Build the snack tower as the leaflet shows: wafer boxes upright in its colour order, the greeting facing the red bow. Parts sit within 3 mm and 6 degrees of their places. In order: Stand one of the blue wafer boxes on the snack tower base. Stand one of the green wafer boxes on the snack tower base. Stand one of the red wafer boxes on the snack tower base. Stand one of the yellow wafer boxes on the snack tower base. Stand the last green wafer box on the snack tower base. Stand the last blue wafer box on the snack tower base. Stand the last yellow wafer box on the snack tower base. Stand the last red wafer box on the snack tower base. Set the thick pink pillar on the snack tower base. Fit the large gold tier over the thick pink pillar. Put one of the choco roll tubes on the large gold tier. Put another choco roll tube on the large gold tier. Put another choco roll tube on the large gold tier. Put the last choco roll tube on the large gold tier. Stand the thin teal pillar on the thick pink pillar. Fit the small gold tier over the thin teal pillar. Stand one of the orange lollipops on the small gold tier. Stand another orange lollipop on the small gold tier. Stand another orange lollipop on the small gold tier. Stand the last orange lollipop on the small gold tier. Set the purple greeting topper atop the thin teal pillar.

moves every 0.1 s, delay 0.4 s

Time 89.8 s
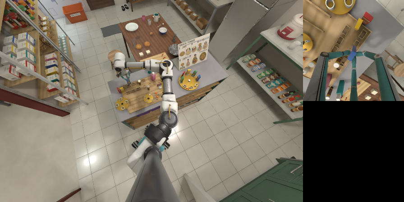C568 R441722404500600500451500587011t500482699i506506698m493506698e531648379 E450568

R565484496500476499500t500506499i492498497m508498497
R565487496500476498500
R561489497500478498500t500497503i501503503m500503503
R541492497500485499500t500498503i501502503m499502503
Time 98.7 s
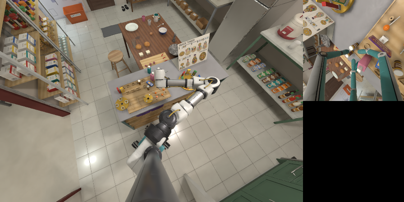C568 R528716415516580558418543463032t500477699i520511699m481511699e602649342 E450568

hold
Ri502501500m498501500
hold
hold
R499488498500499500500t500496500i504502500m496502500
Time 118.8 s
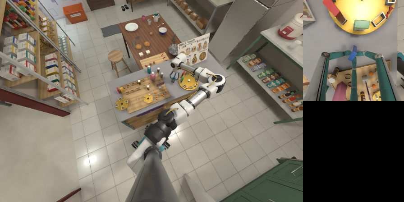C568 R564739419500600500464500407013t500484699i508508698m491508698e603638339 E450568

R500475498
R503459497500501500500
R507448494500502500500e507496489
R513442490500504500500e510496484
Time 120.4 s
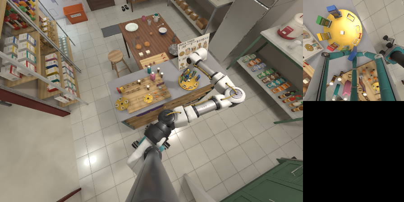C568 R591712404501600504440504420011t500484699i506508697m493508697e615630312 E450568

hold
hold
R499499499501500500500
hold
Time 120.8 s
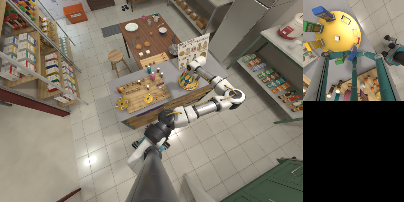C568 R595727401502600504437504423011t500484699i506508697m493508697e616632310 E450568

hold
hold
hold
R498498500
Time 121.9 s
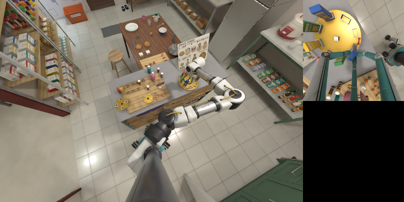C568 R595728401502600505437505423011t500484699i506508697m493508697e616632310 E450568

R498503499501499496500
R498505498501499496500
R498505499
R499505499
R499506499
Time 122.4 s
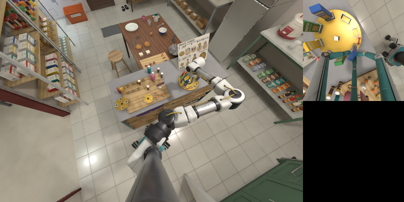C568 R595729401502600505437505423011t500484699i506508697m493508697e616632310 E450568

R499510499
R499512499
R499510499
hold
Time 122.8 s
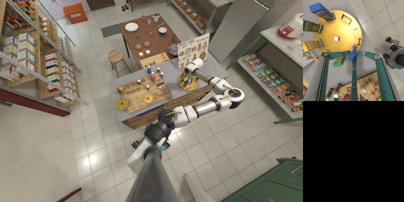C568 R595731401505600506438508422011t500484699i506508697m493508697e616631311 E450568

Ri497492497m503492498
hold
hold
Rt500506498i498496499m502496499
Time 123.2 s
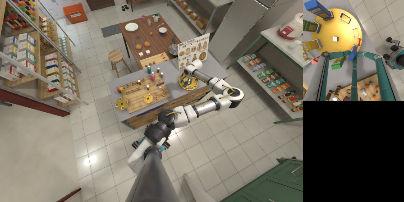C568 R595734401506600506438508422010t500484699i505508697m495508697e615632312 E450568

Rt500499500i500500501m500500501
Ri501500500m499500500
Rt500499500i501501500m498501500
Rt500499500i502501500m498501500
Rt500498500i503501500m497501500
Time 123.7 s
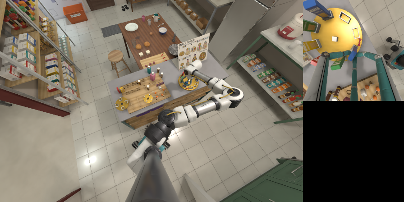C568 R595735401506600506438508422011t500483700i505508697m495508697e615632312 E450568

Rt500493500i510503501m490503501
Rt500494500i511503502m489503502
Rt500497500i509502502m491502502
Ri505501501m495501501
Ri503500500
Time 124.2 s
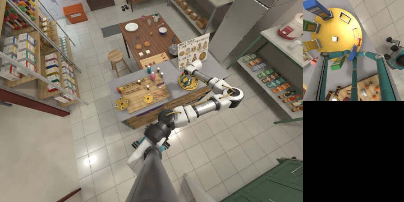C568 R595735401505600506438508422018t500480700i508510697m491510697e615632312 E450568

hold
Rm499500500
hold
hold
R499486499
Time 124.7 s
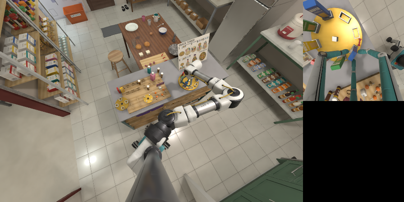C568 R595735401505600506438508422035t500475700i520512699m480513699e615632312 E450568

R497473499e501500498
R488459498500498499500e500496498
R475454496499495499500t500498499i502501500m498501500e499496501
R457460495499491500500e497497507
R442472495498488500500t500499500e495500516
R433485494498487500500e492503525
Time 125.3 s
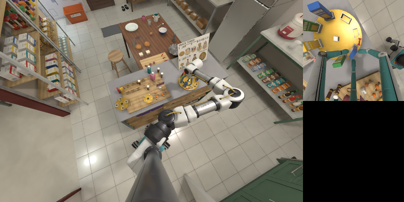C568 R594732401505600506438508422036t500475700i521512699m479513699e615631311 E450568

R430494494498487500500e490506531
R429499493498486500500e489508533
R430501493499486501500e487510535
R430502493499486501500e484511538
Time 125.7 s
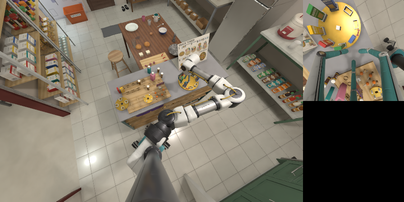C568 R580718400505600506446508416040t500474699i522513699m477514699e615630312 E450568

R429502493499486501500e481513541
R429502493498486500500e478515544
R429502492498486500500e475517545
R430502492499486500500e473519544
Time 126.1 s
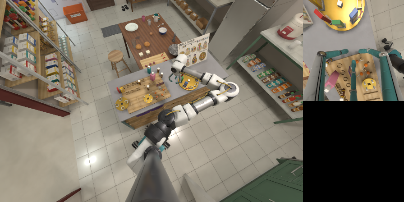C568 R557718398505600505460506408040t500474700i523513699m477514699e612632322 E450568

R430501492499486501500
R430501492499486501500
R429501493499486501500
R429502493499486501500
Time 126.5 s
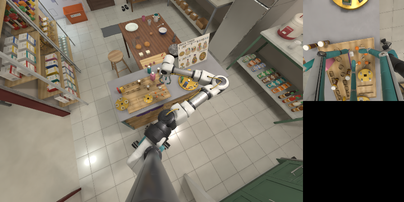C568 R533719395504600504476504403040t500474700i523513699m477514699e605637336 E450568

R430502492499486501500
R430501492499487501500
R430501492499487501500
R430501492499486501500
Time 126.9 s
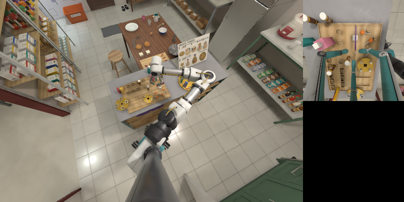C568 R510720393503600503492503400040t500474700i523513699m477514699e593644351 E450568

R430501492500486501500
R431502491500486501500e439519524
R431502491500486501500e438516520
R431501492500486500500e436513517
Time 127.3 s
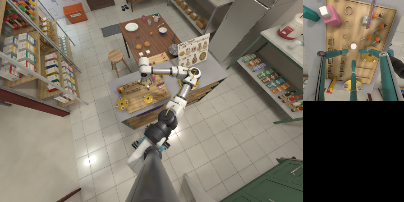C568 R486721391502600502508502400040t500474700i523513699m477514699e576653365 E450568

R430501492499486501500
R430501492500486501500
R431502492500486501500
R432503491500486501500
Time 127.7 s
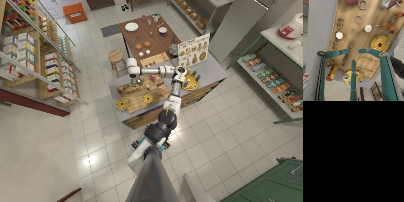C568 R463722388502600501524501403040t500474700i523513699m477514699e555661374 E450568

R436505492500487501500
R449508493500490501500
R464511495500493501500
R481509497
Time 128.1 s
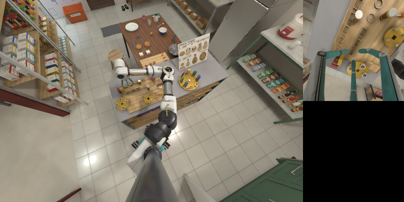C568 R440722386501600500540500408040t500474700i523513699m477514699e532664378 E450568

hold
hold
hold
hold
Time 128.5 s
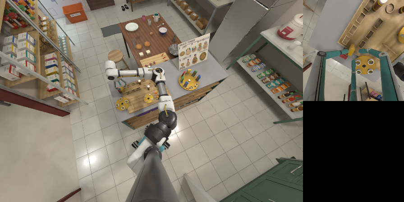C568 R424726384501600500550499414040t500474700i523513699m477514699e515667377 E450568

hold
R500498498
R501498497
hold
hold
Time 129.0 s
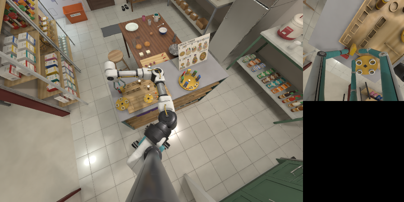C568 R422727385500600500551500414040t500474700i523513699m477514699e513668376 E450568

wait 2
R501506498
R501512498
R501518498
R501519499
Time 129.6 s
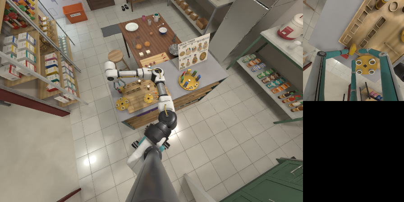C568 R423726384500600500551500414040t500474700i523513699m477514699e513668376 E450568

R500520498
R500518498
R500511498
hold
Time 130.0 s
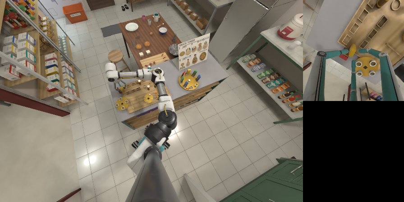C568 R423731384500600500551500414040t500474700i523513699m477514699e513669376 E450568

hold
Rt500503500i498499500m502499500
R500499499t500505500i496498500m504497500
Rt500505500i496498500
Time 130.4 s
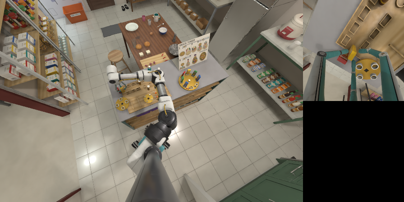C568 R423737384500600500551500414040t500474700i523513699m477514699e514672376 E450568

Rt500505500i496498500m504498500
Rt500505500i496497500m504498500
Rt500505500m504498500
Rt500505500i496497500m504498500
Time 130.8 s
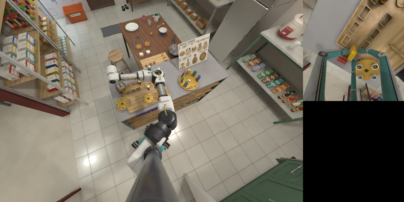C568 R423737384500600500551500414033t500478700i520512699m480512699e514672376 E450568

Rt500500499i501500500m504497500
Rt500499500i501500500m504497500
Rm504496500
Rt500505499i495497499m502498499
Rt500511497i490494497m506495497
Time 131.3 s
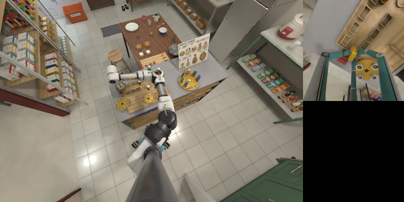C568 R423737384500600500551500414023t500483700i516510700m485510700e514672376 E450568

Rt500514495i486492495m511493495
Ri490492496m511491495
Ri495492497m508490496
Rt500510497i493492497m508491496
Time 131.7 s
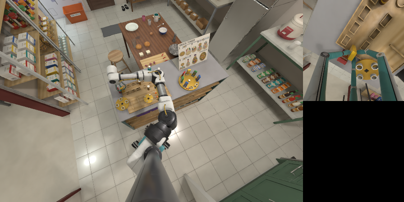C568 R423737384500600500551500414021t500482700i516509699m488508700e514672376 E450568

Rm507492496
hold
hold
R500486498
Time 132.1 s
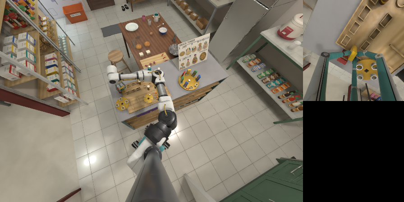C568 R423737384500600500551500414013t500484699i508508698m492508698e514672376 E450568

R501472499i496493497m504492497
R506453499500502500500
R513443500500504500500e509476505
R525439501500509500500e520470507
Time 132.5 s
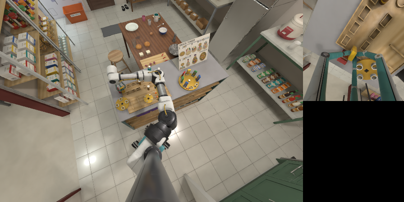C568 R423737384500600500551500414011t500484699i507508697m494508697e514672376 E450568

R536442502500514500500e533465507
R548451503500519499500e543467506
R556460504500522499500
R561470505499523499500t500511496i496492498m503491498
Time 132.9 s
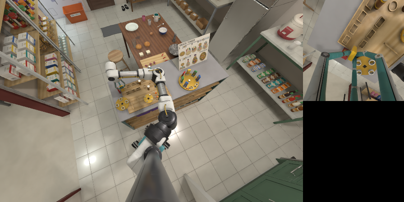C568 R425725384500600500549500413011t500484699i507508697m494508697e515667377 E450568

R562477505499524499500
R563483505499524499500i495493497m506492497
R563488504499524499500
R563491504500524499500
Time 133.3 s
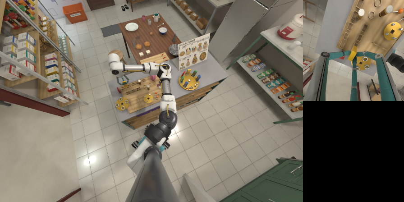C568 R439708386500600500532500405011t500484699i507508697m494508697e528656379 E450568

R562494504500524499500
R562496504500524499500
R562498505499524499500
R563499505499524499500
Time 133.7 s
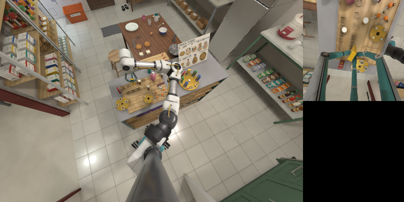C568 R460701388500600500504500400011t500484699i506508697m494508697e547653377 E450568

R563499505500525499500
R562499504500524499500
R562499504500524499500
R562499504500524499500
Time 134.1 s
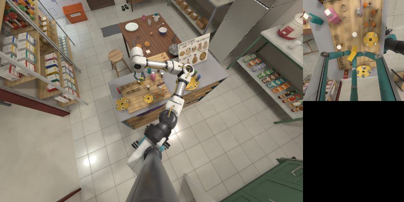C568 R480700390500600499476500403011t500484699i506508697m494508697e566651370 E450568

R563499505500524499500
R563499505500524499500
R563499504500524498500
R562499504500525498500
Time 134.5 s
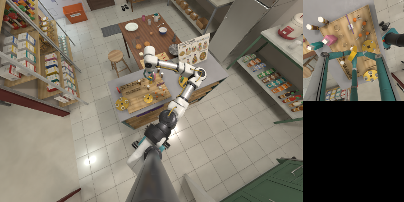C568 R501700392501600499450499414011t500484699i506508697m494508697e584648360 E450568

R562499504500525499500
R562499505500525499500
R563499505501524499500
R563499505501524499500
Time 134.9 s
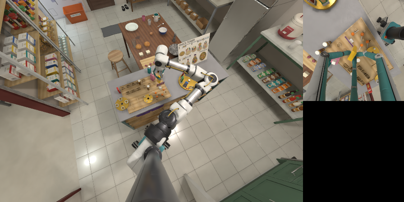C568 R522701395501600499427500431011t500484699i506508697m494508697e598644347 E450568

R563499505501524499500e519495466
R563499504500524499500
R562499505500524499500
R562500505500524498500
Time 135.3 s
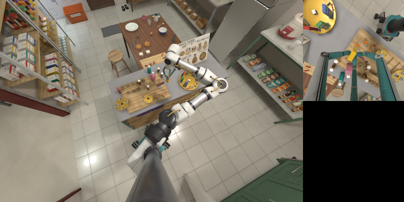C568 R543701397502600498411501455011t500484699i506508697m494508697e607640334 E450568

R562500505501524498500
R562500505501524498500e507498482
R562502505501525499500
R562504505501525499500
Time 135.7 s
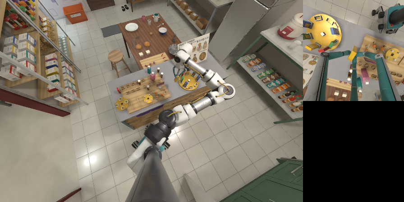C568 R564702399502600498402501482011t500484699i506508697m494508697e612639323 E450568

R562507505501524498500
R562510505501524498500
R562514505501524498500
R561521505501524498500e500508504
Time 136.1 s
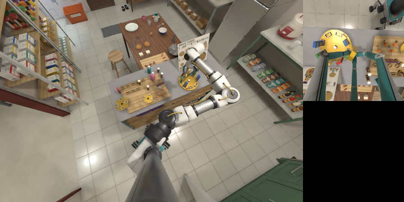C568 R585702402502600498401502510011t500484699i506508697m494508697e615637316 E450568

R558529505501523498500e499511507
R550539504501520499500
R540546503501516499500
R525545502500510499500
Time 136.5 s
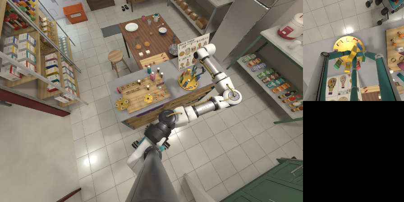C568 R604705404502600497406503534011t500484699i506508697m494508697e616637313 E450568

R512537501
R503523500
R500510499501501499500
hold
